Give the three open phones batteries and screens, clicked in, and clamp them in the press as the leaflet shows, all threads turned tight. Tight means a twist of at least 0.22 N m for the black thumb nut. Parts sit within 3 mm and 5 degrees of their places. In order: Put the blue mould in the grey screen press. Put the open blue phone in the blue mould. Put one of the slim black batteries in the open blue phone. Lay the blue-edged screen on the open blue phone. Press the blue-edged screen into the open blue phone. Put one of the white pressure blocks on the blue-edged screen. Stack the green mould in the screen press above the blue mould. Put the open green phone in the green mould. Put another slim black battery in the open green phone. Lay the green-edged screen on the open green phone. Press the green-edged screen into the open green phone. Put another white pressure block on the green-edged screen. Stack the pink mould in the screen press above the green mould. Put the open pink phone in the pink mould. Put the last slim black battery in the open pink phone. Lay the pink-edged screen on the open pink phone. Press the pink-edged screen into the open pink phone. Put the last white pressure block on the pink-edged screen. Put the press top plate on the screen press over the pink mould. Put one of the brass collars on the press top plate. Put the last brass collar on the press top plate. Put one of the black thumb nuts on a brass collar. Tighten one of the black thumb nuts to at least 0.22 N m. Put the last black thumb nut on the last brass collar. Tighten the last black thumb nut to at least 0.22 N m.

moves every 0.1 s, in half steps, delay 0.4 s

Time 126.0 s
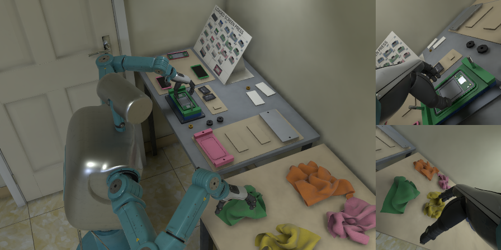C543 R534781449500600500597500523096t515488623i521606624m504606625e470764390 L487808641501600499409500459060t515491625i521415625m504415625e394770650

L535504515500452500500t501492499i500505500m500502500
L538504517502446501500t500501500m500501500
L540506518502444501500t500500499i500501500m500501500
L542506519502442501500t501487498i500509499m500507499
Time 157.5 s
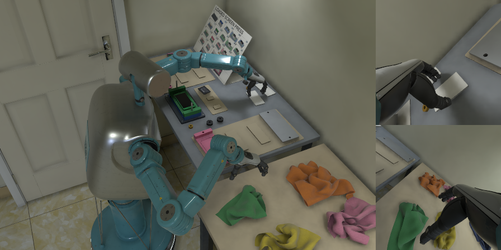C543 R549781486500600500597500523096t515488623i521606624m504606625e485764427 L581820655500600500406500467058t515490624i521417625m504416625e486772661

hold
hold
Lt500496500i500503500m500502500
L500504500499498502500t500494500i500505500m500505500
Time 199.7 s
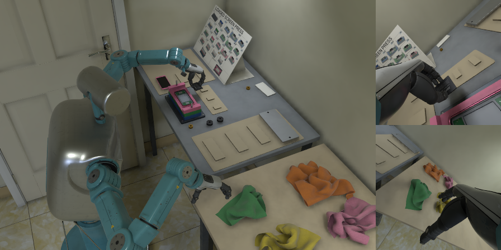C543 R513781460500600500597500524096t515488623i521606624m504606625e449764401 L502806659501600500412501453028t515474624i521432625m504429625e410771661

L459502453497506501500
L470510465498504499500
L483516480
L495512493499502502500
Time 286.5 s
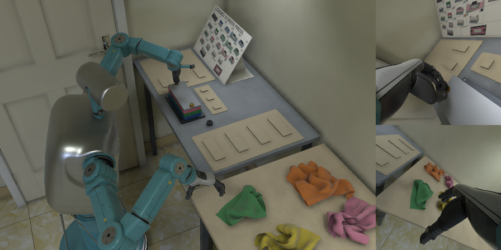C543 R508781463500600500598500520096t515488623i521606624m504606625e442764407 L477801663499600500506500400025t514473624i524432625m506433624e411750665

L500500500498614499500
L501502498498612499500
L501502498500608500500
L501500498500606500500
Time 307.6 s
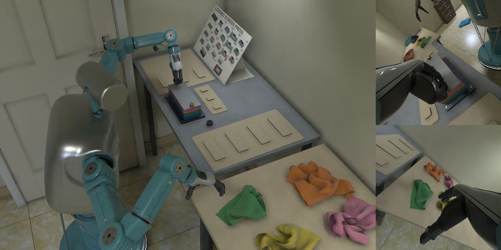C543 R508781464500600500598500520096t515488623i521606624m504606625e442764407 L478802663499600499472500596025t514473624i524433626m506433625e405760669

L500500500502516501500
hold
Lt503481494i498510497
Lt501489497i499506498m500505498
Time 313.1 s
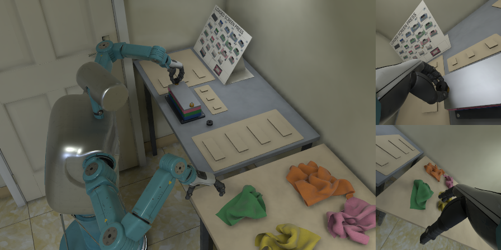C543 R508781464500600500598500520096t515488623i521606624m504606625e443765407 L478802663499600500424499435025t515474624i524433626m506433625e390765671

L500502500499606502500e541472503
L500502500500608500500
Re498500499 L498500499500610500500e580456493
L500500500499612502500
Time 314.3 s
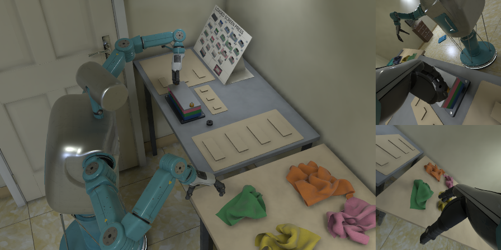C543 R508782464500600500598500520096t515488623i521606624m504606625e443765408 L478802663500600500522500598025t515473624i524433626m506433625e424757661

L500500500500498500500t501488497i499506498m500504498
L500500500501494498500t500498500i500501500m500501500
L500500500501488498500t500501500i500499500m500499500
L499500502500478500500t500501500i500499500m500498500
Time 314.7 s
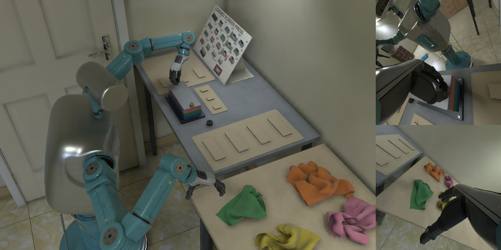C543 R508781464500600500598500520096t515488623i521606624m504606625e443765408 L478802663499600500544501590025t515474624i524434625m506434625e428757659

L499500502500462500500t500501500i500498500m500498500e470496516
L499500502502446501500t500502500i500497500m500497500
L500500500500422500500t500505500i500494500m500494500
L500500500501402498500
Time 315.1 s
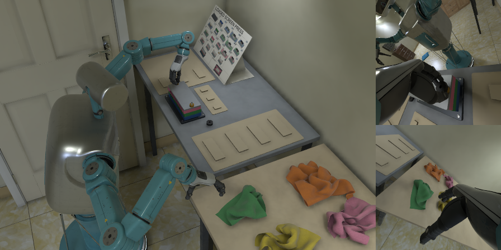C543 R508781464500600500598500520096t515488623i521606624m504606625e443765407 L478802663500600500539500592028t515476625i524432626m506433625e426758661

Re500500500 L497500501501392498500e387514533
L498500499501390498500
L500500500499388497500
L500500500499388497500m501500500
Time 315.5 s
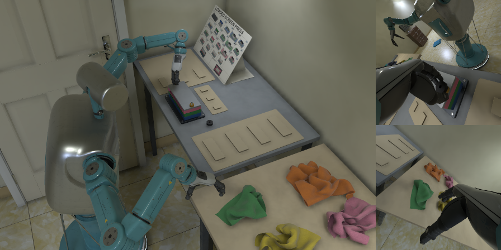C543 R508781463500600500598500520096t515488623i521606624m504606625e443765408 L478802663499600501503499600034t515478625i524429626m506429625e417758665

L500498500501392498500
L501498498501394498500
L501498498501394498500
L500498500501394498500t500499500
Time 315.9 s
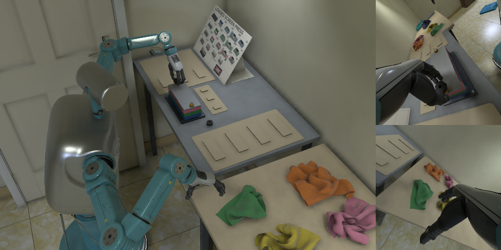C543 R508781464500600500598500520096t515488623i521606624m504606625e443765408 L477802663498600501430498572040t515481625i524426626m506426625e395763670

L502500501501392498500
L502500501501390498500e539470497
L502500501501390498500e558452495
L502498501501390498500
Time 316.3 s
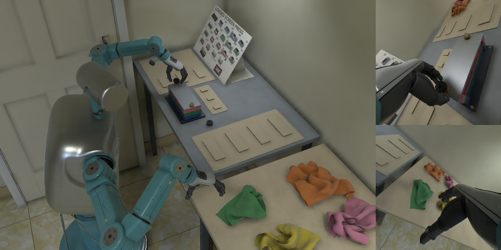C543 R508781464500600500598500520096t515488623i521606624m504606625e443765408 L477802663498600501400498502040t515481625i524426626m507426625e384769671

L502500501502388501500e591442483
L500502500502388501500
L500500500502388501500e597450466
L500500500502390501500
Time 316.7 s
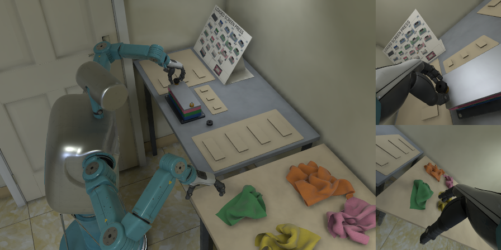C543 R508781464500600500598500520096t515488623i521606624m504606625e443764407 L477802663499600500428499430040t515481625i524426626m507426625e391763670

L500498500501424503500
L500500500501468503500
L497500501500494500500
L498500499
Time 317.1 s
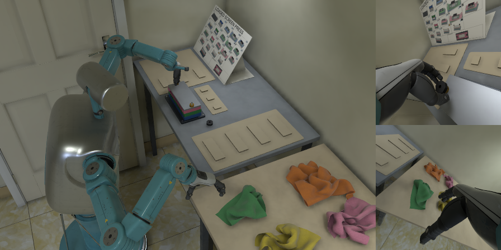C543 R508781464500600500598500520096t515488623i521606624m504606625e443765408 L478802663500600500500500400040t515481625i524426626m507426625e410753666

Lt500498500i500503500m500502500
Lt500492500i500508500m500507500
Lt500498500i500503500m500502500
Lt501492499i499504499m499503499
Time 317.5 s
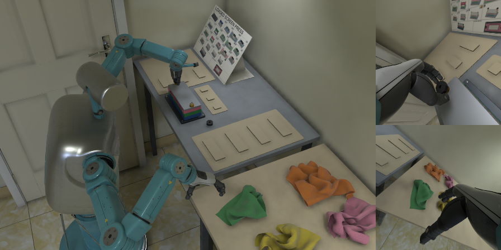C543 R508781464500600500598500520096t515488623i521606624m504606625e443765408 L477802663500600500534501406040t515481625i524426626m507426625e418750663

Lt501486497i499507498m499506498
Lt502479494i499510497m499510497
Lt502482495i499510498
L500500500500502500500t502482495i499510498
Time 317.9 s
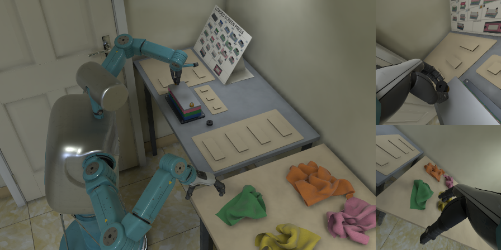C543 R508781464500600500598500520096t515488623i521606624m504606625e443765408 L477802663500600500534500406030t515476625i524431626m507430625e418750663

L499500502500508500500
L500500500500518500500
L500500500500532500500
L499500502500562500500
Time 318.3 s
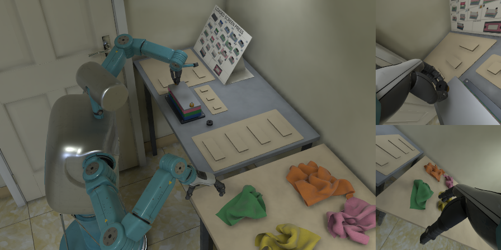C543 R508781464500600500598500520096t515488623i521606624m504606625e443765407 L478802663500600500534500406025t515473624i524432625m506433624e418750663

L499500502500592500500e424522527
L500500500497610501500
L500500500497616501500
L500500500498616499500
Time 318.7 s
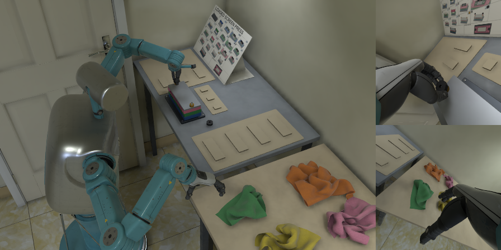C543 R508781463500600500598500520096t515488623i521606624m504606625e443765408 L477802663499600500508501400025t516473624i524432625m505433624e412752665

L500500500500614500500
L500500500500612500500
L500500500500608500500
L500500500498606499500t501482494m501507498
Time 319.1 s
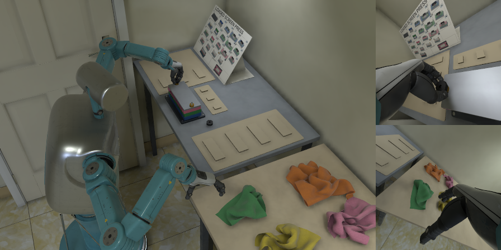C543 R508781464500600500598500520096t515488623i521606624m504606625e443765408 L477802663499600500441499420025t516473624i524432625m505433624e397759670

L501500498498604499500
L501502498500606500500
Re500502500 L501502498500608500500e552464499
L499500497499610502500
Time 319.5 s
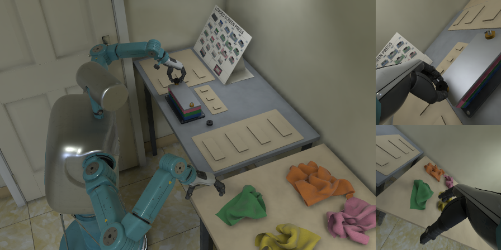C543 R508781464500600500598500520096t515488623i521606624m504606625e443765408 L477802664499600500401499487025t515473624i524432625m505433624e384769671

L498500499499612502500
L498502499500616500500
L499500497500616500500e616470473
L501500498502616501500
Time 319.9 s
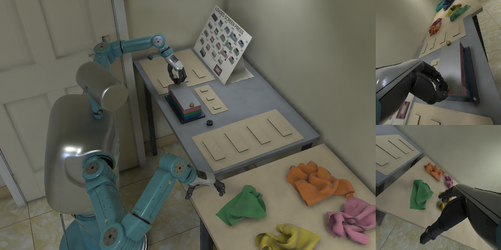C543 R508781464500600500598500520096t515488623i521606624m504606625e443765408 L478802664500600500420500559025t515473624i524432625m506433625e389766671

L500500500502616501500
L498500499502598501500
L498500499501554503500e546492474
Re496494498 L498500499502518501500e515492492
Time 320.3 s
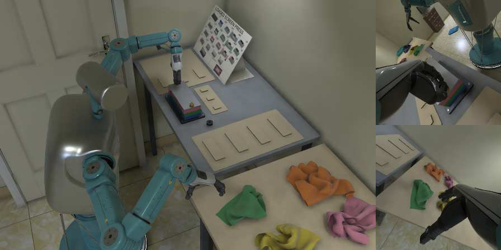C543 R508781464500600500598500520096t515488623i521606624m504606625e443765408 L478802664500600500490500599025t514473624i524433625m506433625e410758667

hold
hold
hold
L500500500502498501500t502488498i499505499m500504499
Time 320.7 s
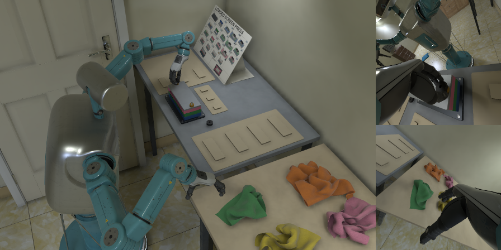C543 R508782464500600500598500520096t515488623i521606624m504606625e443765408 L478802663499600499544501590025t514474624i524433625m506434625e428757660

L497500501502494501500t500498500i500501500m500501500
L499500502502486501500t500501500i500499500m500499500
L499500502503478499500t500501500i500498500m500498500
L499500502503462499500t501501500i500498500m500498500
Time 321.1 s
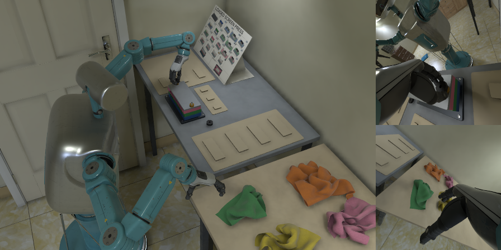C543 R508781464500600500598500520096t515488623i521606624m504606625e443764407 L478802663500600499545501590025t515474624i524433625m507434625e428757659

L499500502500446500500t501502500i500497500m500497500
L499500502500424500500t501505500i500495500m500495500e426504532
L500500500501404498500t501505500i500495500m500495500
L498500499501392498500t500503500
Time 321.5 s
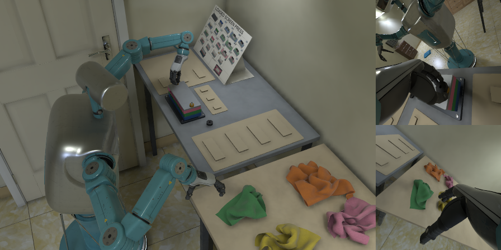C543 R508781464500600500598500520096t515488623i521606624m504606625e443765407 L478802663499600501529500596030t514477624i524431625m507432625e424757661

L497498501501390498500e389524525
L500498500501390498500
L501500498499390497500t500499500
L500500500499392497500
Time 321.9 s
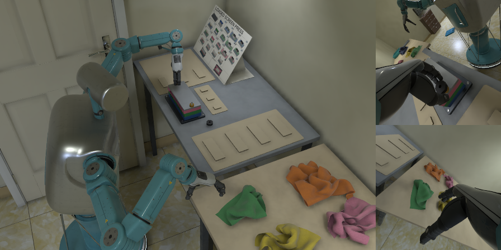C543 R508781464500600500598500520096t515488623i521606624m504606625e443765408 L478802663499600501475499597039t515481624i524426625m507427625e412758667

L500498500501396498500
L501498498501396498500
L501500498501396498500
L500500500501394498500
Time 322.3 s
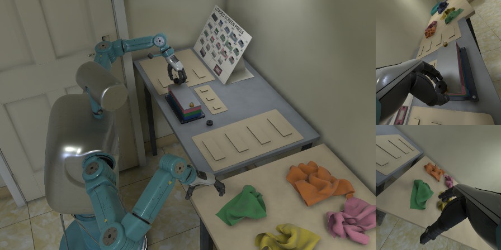C543 R508781464500600500598500520096t515488623i521606624m504606625e443765407 L477803663498600500413498549040t515481624i524426625m507426625e391764671

L502500501501392498500
L502498501501390498500
L502500501501390498500e576450491
L502500501503390499500
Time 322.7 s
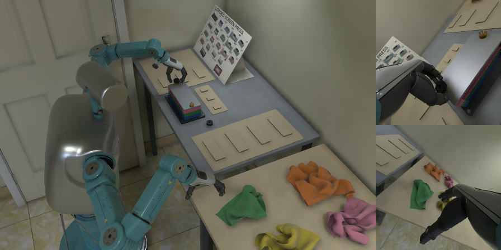C543 R508781464500600500598500520096t515488623i521606624m504606625e443765407 L477802663498600500403498476039t515480624i524426625m507426625e384768671

L500500500502390501500e593436475
L500500500499390502500
L501498503502392501500
L500500500502426501500
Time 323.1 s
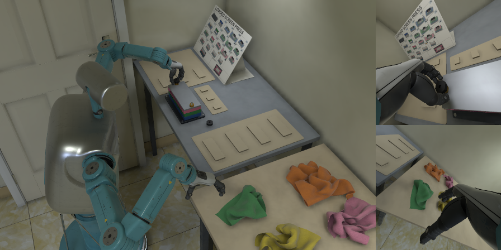C543 R508781464500600500598500520096t515488623i521606624m504606625e443764407 L478802663500600500458500409039t515480624i524426625m507426625e399759669

L499500497501468503500
hold
L500500500
Lt500498500i500502500m500501500
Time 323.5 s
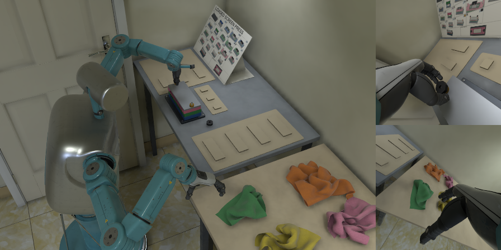C543 R508781464500600500598500520096t515488623i521606624m504606625e443765408 L478802663500600500522500403039t515480624i524426625m507426625e413752665

Lt500493500i500508500m500507500
Lt500488500i500512500m500511500
Lt500489500i500512500m500511500
Lt500498499i499502499m500500499
Lt502484495i498507497m499505497
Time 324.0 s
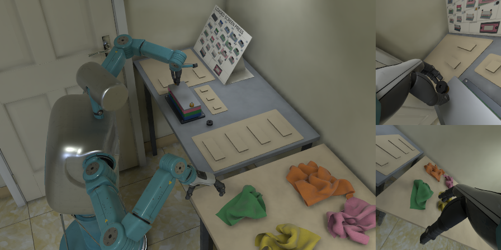C543 R508781464500600500598500520096t515488623i521606624m504606625e443765408 L478802663499600500529501404039t515480624i524426625m507426625e417751663

Lt503470488i497513494m499512494
Lt504466486i497517494m499515494
Lt504466486i497520494m500516494
L499498502500504500500
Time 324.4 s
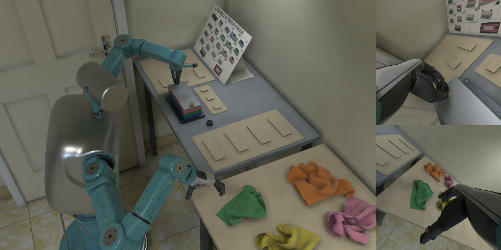C543 R508781464500600500598500520096t515488623i521606624m504606625e443765408 L477802664499600500529501404027t515475625i525433626m507433626e417751663

L499498502500508500500
L500500500500518500500
L500500500500532500500
L500500500498562499500e451510518
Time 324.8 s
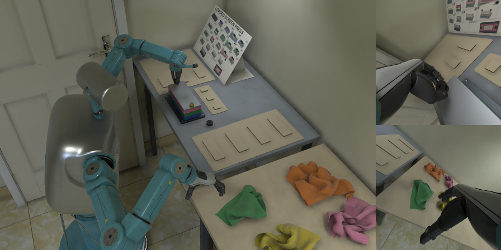C543 R508781463500600500598500520096t515488623i521606624m504606625e443765408 L478802663499600500529501404024t515472624i524433625m506433625e417751663

L500500500498594499500
L500500500498610499500
L500500500498614499500
L500500500499616502500
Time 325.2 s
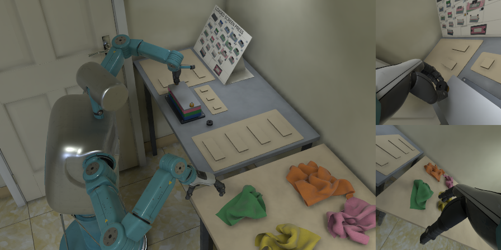C543 R508781464500600500598500520096t515488623i521606624m504606625e443765408 L478802663499600500510501401024t515473624i524433626m507434625e414752664

L500500500499616502500
L500500500500612500500
L500500500498608499500
L500500500500606500500
